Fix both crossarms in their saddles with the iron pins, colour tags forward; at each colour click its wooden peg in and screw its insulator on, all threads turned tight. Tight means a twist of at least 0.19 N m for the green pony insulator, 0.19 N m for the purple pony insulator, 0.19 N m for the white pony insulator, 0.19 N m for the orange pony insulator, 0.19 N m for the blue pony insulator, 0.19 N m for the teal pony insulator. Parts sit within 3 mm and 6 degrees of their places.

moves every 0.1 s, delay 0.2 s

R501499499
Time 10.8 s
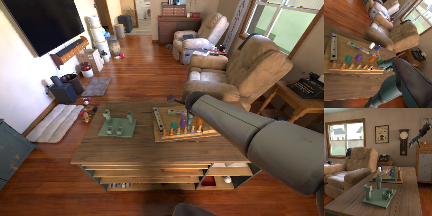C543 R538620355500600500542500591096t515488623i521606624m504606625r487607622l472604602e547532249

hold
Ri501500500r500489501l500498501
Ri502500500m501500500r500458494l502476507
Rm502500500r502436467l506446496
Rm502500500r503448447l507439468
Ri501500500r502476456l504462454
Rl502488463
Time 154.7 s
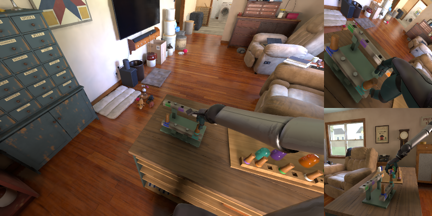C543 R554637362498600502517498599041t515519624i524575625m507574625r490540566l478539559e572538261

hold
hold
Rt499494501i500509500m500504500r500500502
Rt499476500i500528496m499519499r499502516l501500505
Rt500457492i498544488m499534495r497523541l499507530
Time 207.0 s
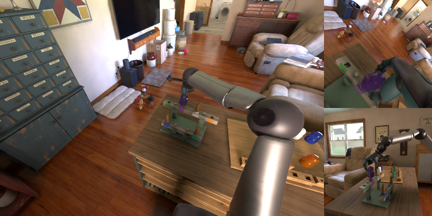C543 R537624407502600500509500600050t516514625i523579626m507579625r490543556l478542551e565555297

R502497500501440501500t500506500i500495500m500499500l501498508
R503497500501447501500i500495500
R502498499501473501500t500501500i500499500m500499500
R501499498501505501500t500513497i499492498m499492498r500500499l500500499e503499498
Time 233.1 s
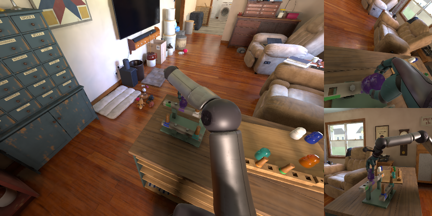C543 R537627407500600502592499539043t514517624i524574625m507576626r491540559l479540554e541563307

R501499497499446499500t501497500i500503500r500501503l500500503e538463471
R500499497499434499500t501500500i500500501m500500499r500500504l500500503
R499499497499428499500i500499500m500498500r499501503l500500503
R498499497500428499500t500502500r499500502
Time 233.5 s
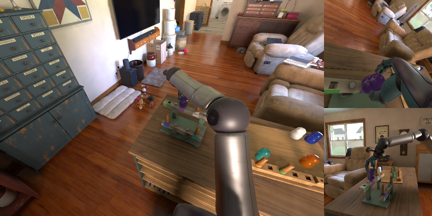C543 R538627407501600501575499566052t515513624i524580625m507581626r491540562l479540556e543560304

R499499498500431499500r500500502e571507493
R499498499500434500500l500500501
R500498500500435500500
R502496500501436501500t500506500i500495500m500494500r500500501l500499501
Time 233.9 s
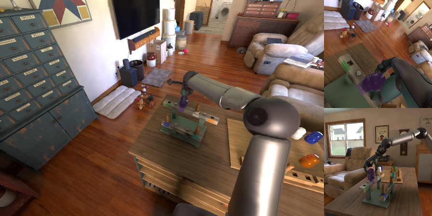C543 R537628407502600500505500600049t515515624i524578625m507579626r490540565l479540559e562554297

R503496500501441501500t500510500
R503497499501449502500t499500500i500495500m500494500
R502498499501465502500t499498500i500495500m500499499
R502499499500480502500t499510498i500496499m500494498
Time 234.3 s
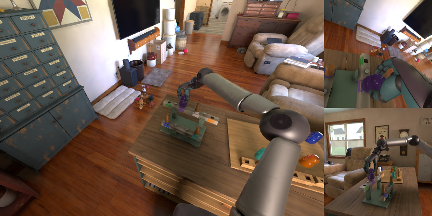C543 R536628407503600501440501580043t516518625i524575625m507576626r490540566l478539560e582568302

R502499499500492501500t501530493i499489498m499488496r500500497l501501498
Rt503545484i498482495m499481493
Rt504546482i497479494m499478492r500500497l501501497
Ri497477493m499477491r500500497
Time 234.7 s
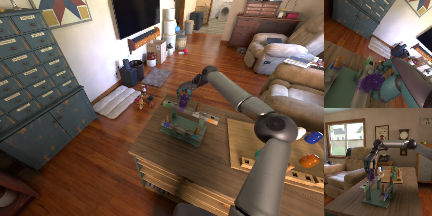C543 R537627407501600502423500564041t516518624i524573625m506574625r490540565l479539559e586577306

R500498499r500500497l500500498
R500498499500502500500t502538487i498481495m500480493r500500497l500500498
R500498499500510500500t501533489i499484496m501483494r500500497l500500498
R500499499500519500500t502534489i499483496m501482494l500501498e500484489
R500499499501526500500t502529492i499486497m500485496r500501497l500501498
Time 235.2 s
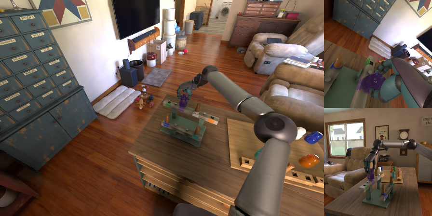C543 R537627407501600501423500564040t516519624i523573625m505574625r490540561l479540555e585578306

R500499498501530501500t502524494i498489498m499487497l500501498
R500499498501531501500t502523495m499488497l500501498
R501499498501531501500i498490498r499501499l500501498
R501498499501530500500r499501499
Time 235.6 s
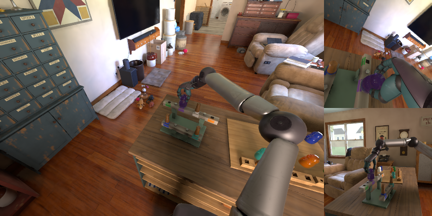C543 R537628407501600501441500581040t515519624i524573625m507575626r491541558l479541553e584571302

R501499499501530500500t502526494i499488498m500487496
R501499499501531500500t503528492i498487497m500485495r500501499
R501499499501531501500t503532491i498485497m500484495e466482494
R501498499501531501500t505535489i498484496m499482494r500501499
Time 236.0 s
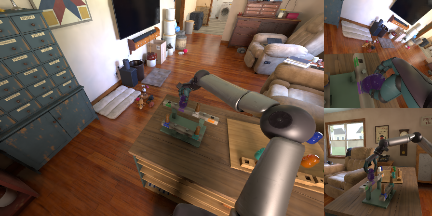C543 R537628407501600501472499596041t515518625i524573625m506575626r490542556l478542551e576561298

R502498499501531501500t507539487i498482495m499480493
R502498499500531500500t508540485i497481494m498479492
R502498498500530500500t509539486i497482495
R502498498500525500500t510537487i497483495m498480493
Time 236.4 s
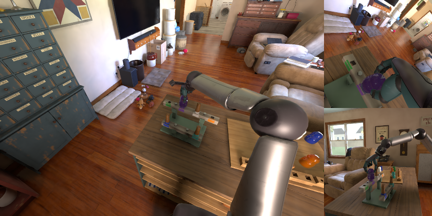C543 R537627407501600502506498600040t512519624i525572625m507575626r490543556l478542551e565555296

R503498498501519500500t511536488
R503498498501515500500t511534489i497485496m499481494
R501499498500498500500t513533490
Rt515533490
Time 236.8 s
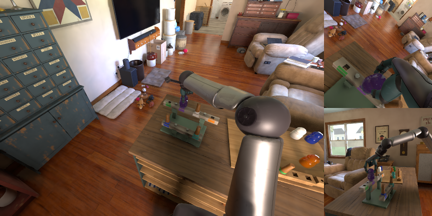C543 R537627407501600502534498594039t510520624i525572625m507575626r490543556l478542551e556553297

Rt516533490
hold
hold
Rt511526494i497488498m499486496
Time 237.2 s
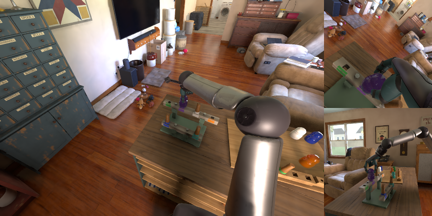C543 R536628407501600502532498595040t512519624i525572625m507575626r490543556l478542551e556553297

Rt504509499i499496499m499495499
Rt500499500i500501500m500501500
Rt500497500i500503500m500503500
Rt500496500i500505500m500505500
Rt502486499i499515500m500514499r500499504l500498504
Rt502488499m499509499r500499503l500499503
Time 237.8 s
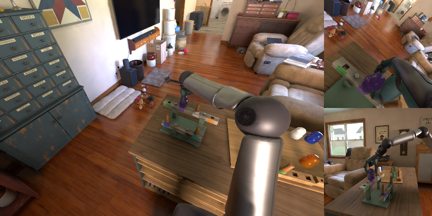C543 R537627407501600502532498595045t512516624i525575625m507578626r490543556l478542551e556553297

Rt502493500i499508500r500498507l501498506
Rt501500500i499500500m499499500r500499504l500500503
Rm500499500l500500503
R500496499t501502500r500500502l500500502
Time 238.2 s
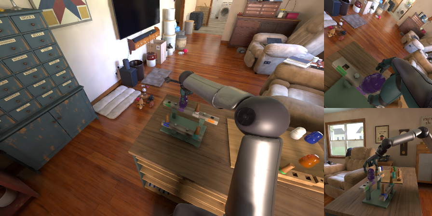C543 R537628407501600501532498595068t514505624i524588626m506587625r490541561l478540556e556553297

R500484499r500500502
R500469499r500500502
R501459498r500500502l501500501
R501459498
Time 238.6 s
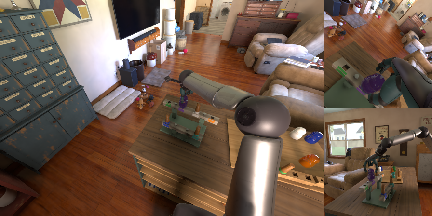C543 R536625407501600501532498595065t515507624i524586626m506587625r490541564l478540558e556553297

R501471498l500499501
Rl500499501
hold
hold
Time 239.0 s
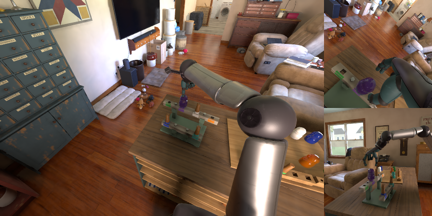C543 R536614407501600501532498595065t515507624i524586626m506587625r490541566l478539559e556551295

hold
B500498500
B500491500
B500482500
B500471500
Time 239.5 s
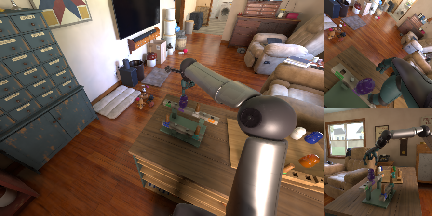C543 R536613407501600501532498595065t515507624i524586626m506587625r490541566l478539560e556551294

R502498498 B500462500
B501453501
B501446501
B501440500
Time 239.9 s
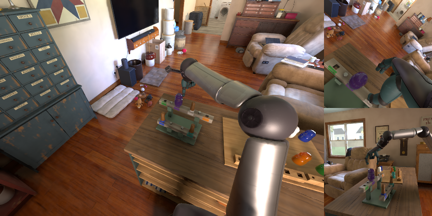C543 R537613407501600501532498595065t515507624i524586626m506587625r490541566l478539560e557551294

B500436500
B500433500
B500430501
B501429500
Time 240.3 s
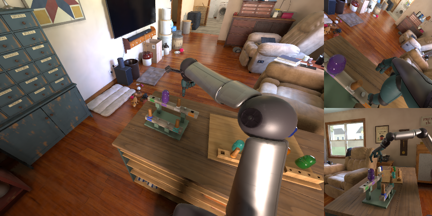C543 R537613407501600501532498595065t515507624i524586626m506587625r490541566l478539560e556551294

B501430500
B501432500
B500436501
B500440501
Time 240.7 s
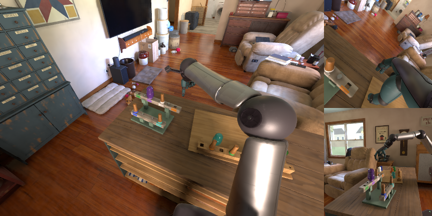C543 R536613407501600501532498595065t515507624i524586626m506587625r490541566l478539560e556551295

B500447500
B501454500
B500462500
B500471501
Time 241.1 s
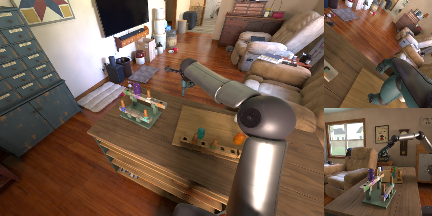C543 R536613407501600501532498595065t515507624i524586626m506587625r490541566l478539560e555551295

B500481500
B500491500
hold
hold
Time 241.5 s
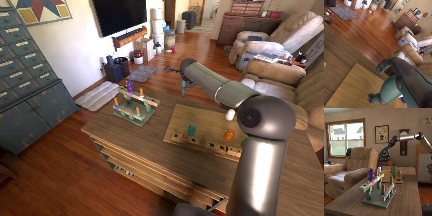C543 R536613407501600502532498595065t515507624i524586626m506587625r490541566l478539560e555551295

hold
hold
hold
hold
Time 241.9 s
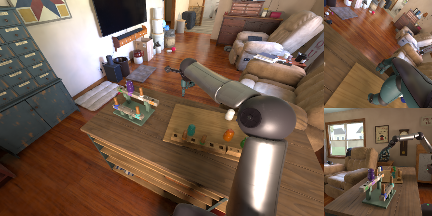C543 R536613407501600501532498595065t515507624i524586626m506587625r490541566l478539560e556551294

hold
R513504499500501500500
R528510500500503500500
R545517501500505500500
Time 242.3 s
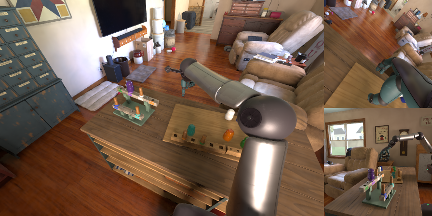C543 R536613407501600501532498595065t515507624i524586626m506587625r490541566l478539560e556551294

R555521502500506500500
R560523502500507501500
R562524502500507500500
R563524502500507500500
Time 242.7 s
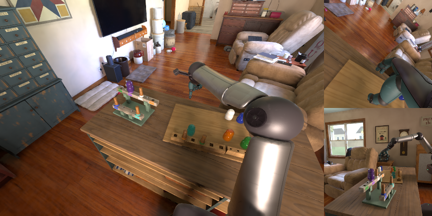C543 R550619408501600501537499593065t515507624i524586626m506587625r490541566l478539560e560552294

R562524502500507500500
R563524502500507500500e524514507
R562524502500507500500e525516508
R562524503500507500500
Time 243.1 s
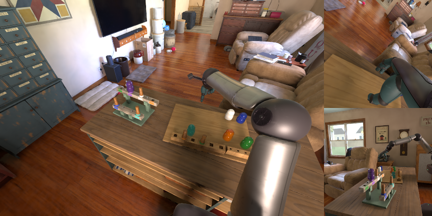C543 R571627409501600501545499590065t515507624i524586626m506587625r490541566l478539560e566554295

R562524502500507500500
R562525502500508500500
R563525502500507500500
R562525502500507500500
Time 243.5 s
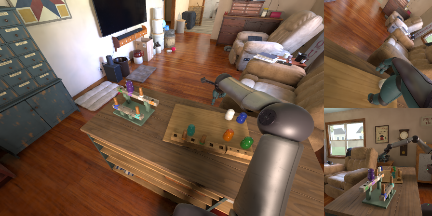C543 R591635409500600500552500586065t515507624i524586626m506587625r490541566l478539560e574559298

R562526502500507500500
R561527502501507500500
R559527502501507500500
R550526501500506500500
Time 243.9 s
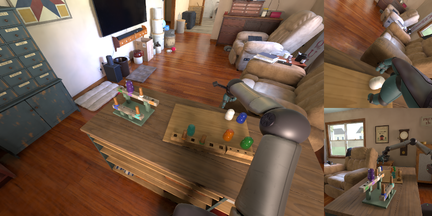C543 R611644410500600500558500581065t515507624i524586626m506587625r490541566l478539560e581567301

R538522501500505500500
R523515500
hold
hold
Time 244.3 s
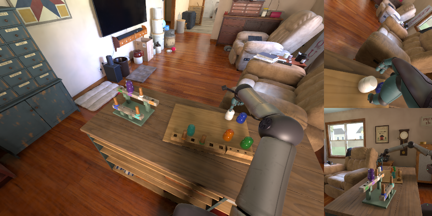C543 R627652411500600500564500577065t515507624i524586626m506587625r490541566l478539560e588577304

hold
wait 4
R499499500
hold
hold
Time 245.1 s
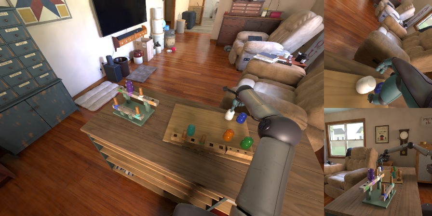C543 R629654411500600500564500577065t515507624i524586626m506587625r490541566l478539560e589579305

hold
hold
R500508499
R500518499t500501500i500501500
R500526499t500508500i500498500m500497500l500500499e505513504
